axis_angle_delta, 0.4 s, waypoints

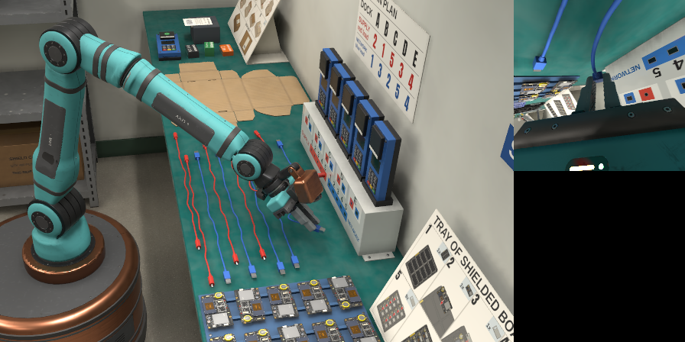R 737 -468 67, 62 -43 -65, 63 77 9, 14. Base. Camera 305 -1656 1098, 19 80 -57, 98 -21 3

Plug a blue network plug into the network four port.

position: -3.7 3.9 1.6; rotation: -0.10 0.07 0.99 19.1; gripper: 0.0
base: 0.0 0.0 0.0
